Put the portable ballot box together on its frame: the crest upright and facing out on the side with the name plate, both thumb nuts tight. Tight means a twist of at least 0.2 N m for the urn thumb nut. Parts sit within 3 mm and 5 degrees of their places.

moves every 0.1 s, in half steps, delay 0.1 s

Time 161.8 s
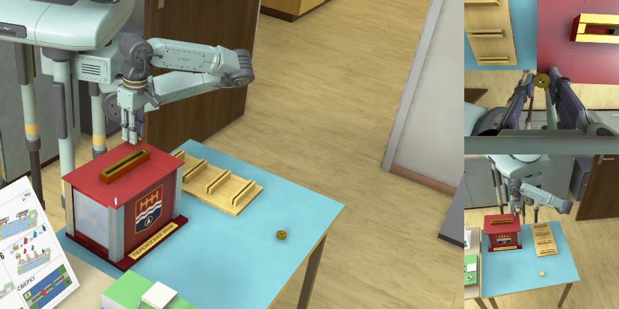C532 R452697587500600500438500422026e519665640

R500500500500606500500e499496504
R500500500500606500500e500500500
R500500498500610500500e501504496
R500500498500608500500e501504496
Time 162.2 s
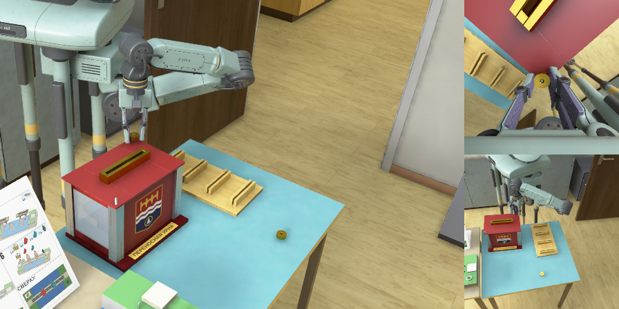C532 R452697587500600500400500492026e520666639

R500500498500608500500e499494504
R500500500500606500500e497494507
R500500500500606500500e500500500
R500500500500610500500e501504496
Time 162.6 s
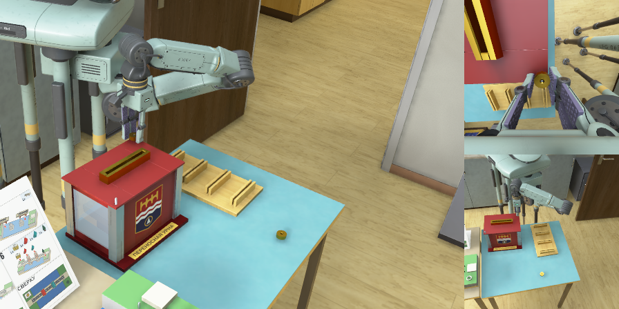C532 R452697587500600500426500567026e520666639

R500500500500610500500e501502496
R500502500500610500500e498498502
R500502500500608500500e498498502
R500502500500606500500e500502498
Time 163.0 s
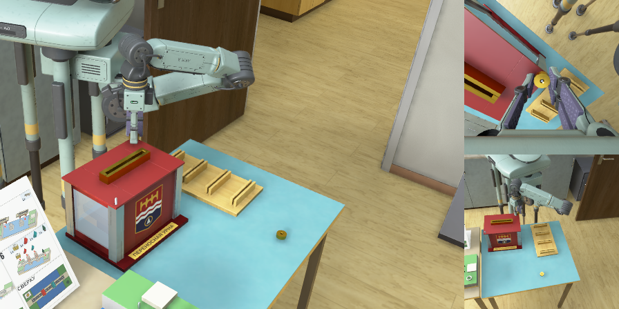C532 R452697587500600500500500600026e520666639

R500502500500608500500e501504494
R500502500500608500500e500500500
R500502500500606500500e499496504
R500502500500608500500e500500502
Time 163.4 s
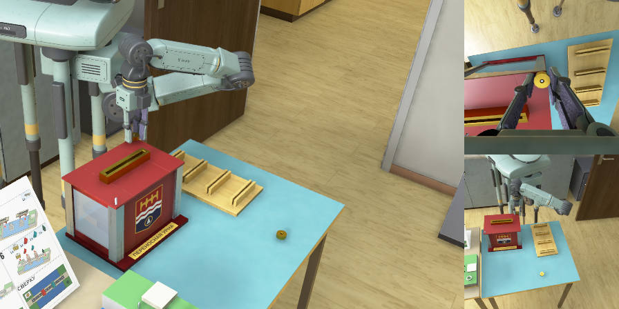C532 R452697587500600500573500568026e520666638

R500502500500608500500e502504498
R500502500500608500500e501506496
R500502500500610500500e503512487
R500502500500608500500e506518482
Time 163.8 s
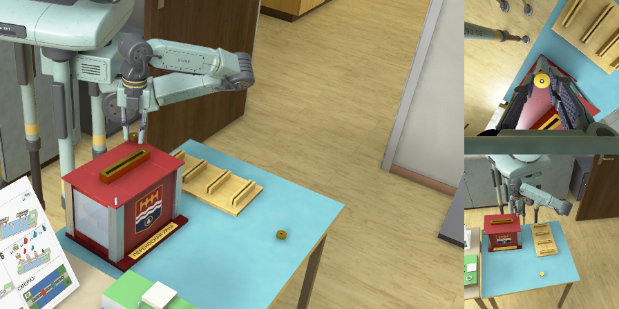C532 R452697587500600500600500503026e520667638

R500502500500606500500e510534461
R500502500500594500500
R500502500500576500500
R500502500500544500500e504532462
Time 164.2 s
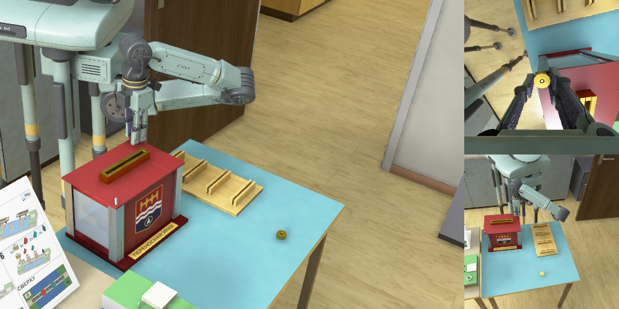C532 R452697587500600500573500432026e522674630

R500502500500516500500
hold
hold
R500500500500468500510
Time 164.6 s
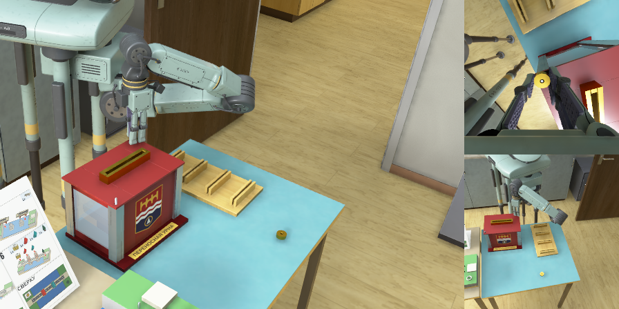C532 R452697587500600500558500418026e523678625

R500500498500432500509e495452559
R500500498500410500500
R500500500500400500500e477430581
R500500500500392500500
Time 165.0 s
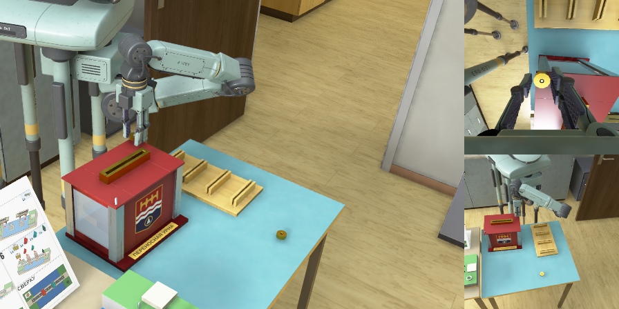C532 R452697587500600500587500450035e521669635

R500498500498394500500
R500498500498392500500e469450556
R500500500500394500500e485476526
R502500498500394500500e495492507
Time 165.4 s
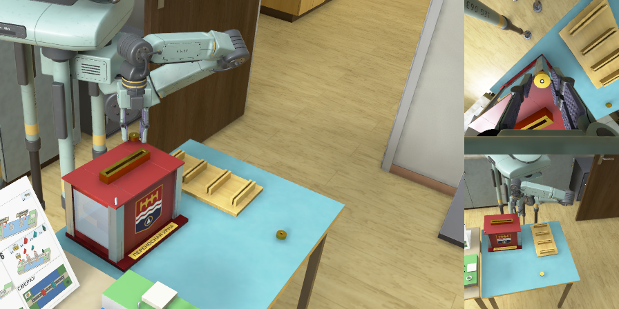C532 R452697587501600500592500539035e514655650

R502500500500392500500e502504500
R500500500500392500500e505506497
R500498500498392500500e502502500
R500498500498392500500e499498504
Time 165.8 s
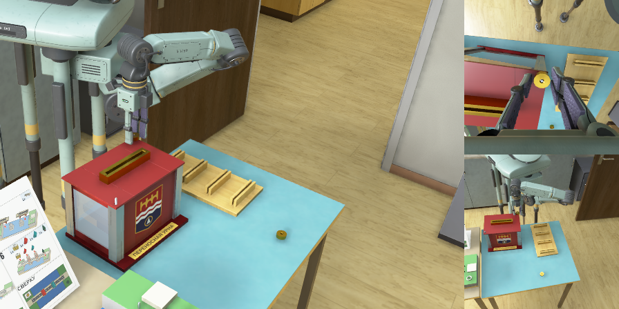C532 R452697587500600500544500590035e513654651

R500500500500394500500e497496505
R500500500500390500500e503504495
R500500500500392500500e505506495
R500500500500392500500e500500502
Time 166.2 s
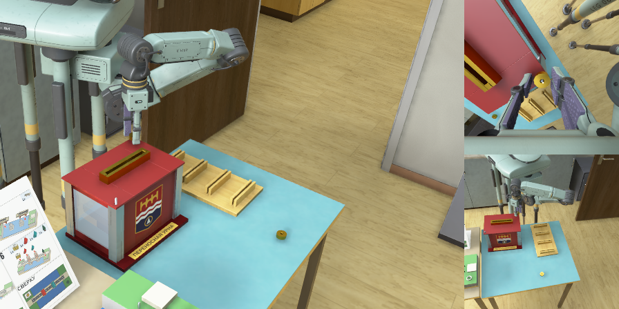C532 R452697587500600500453500588035e513654651

R500500500500394500500e497496507
R500500500500394500500e497496505
R500500500500394500500e504504499
R500498500500390500500e502502500
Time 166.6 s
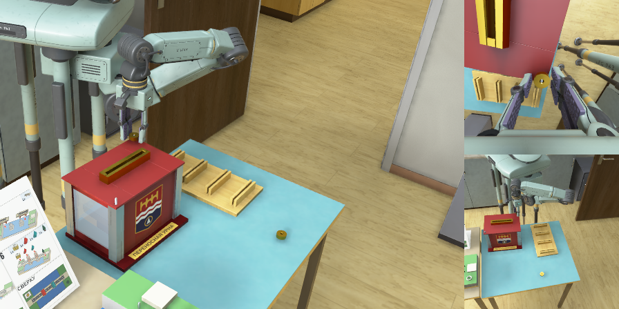C532 R452697587500600500404500526035e513654651

R500498500500392500500e499498504
R500500500500392500500e497496507
R500500500500394500500e502502500
R500500502500392500500e503504497
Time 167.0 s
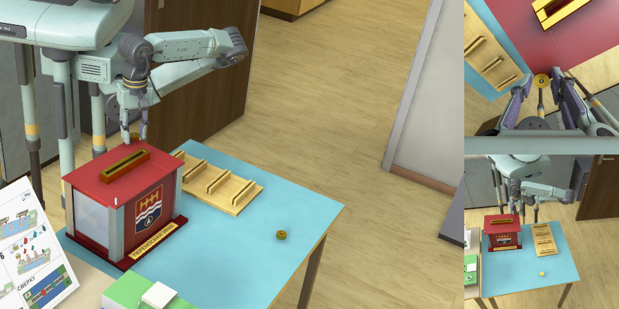C532 R452696587500600500410500456035e512654652

R500500500500392500500e500500500
R500500500500390500500e497496503
R500500500500396500500e497496505
R500500500500408500500e497496503
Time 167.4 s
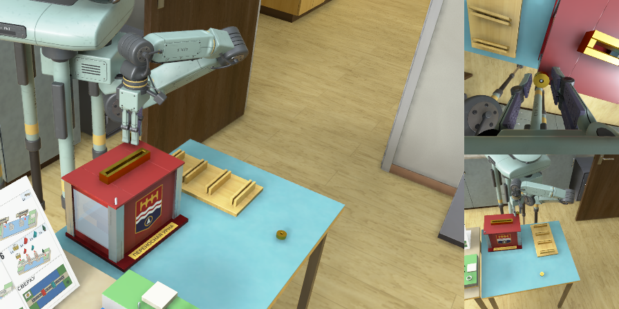C532 R452696587500600500482500402035e513654652

R500500500500430500487e490488512
R500500500500486500500
R500498502500548500500
R500500500500586500500e540558438
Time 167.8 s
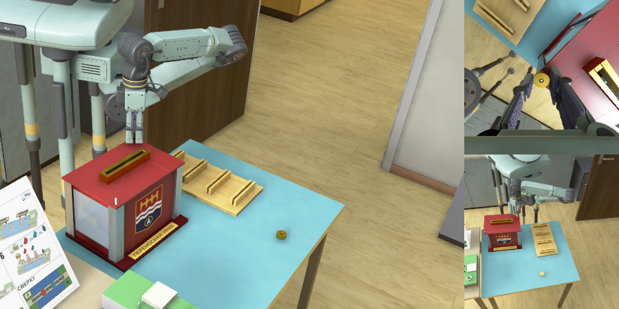C532 R452696587500600500510500401027e512653653

R500500498500602500500
R502500498500606500500e526552443
R502500498500606500494e510524473
R502500498500610500500e504510489
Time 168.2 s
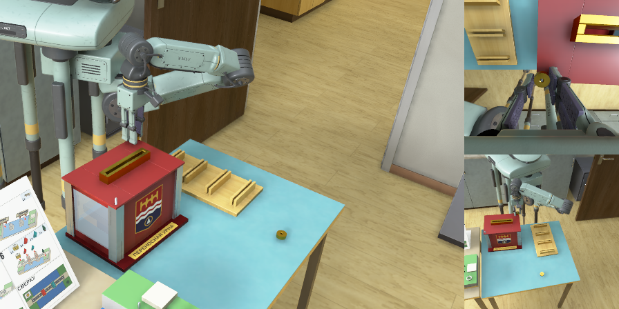C532 R452696587500600500439500421027e519665640

R500500498500608500500e500500500
R500500498500610500500e498496502
R500500498500610500500e500498502
R500500498500608500500e502502500
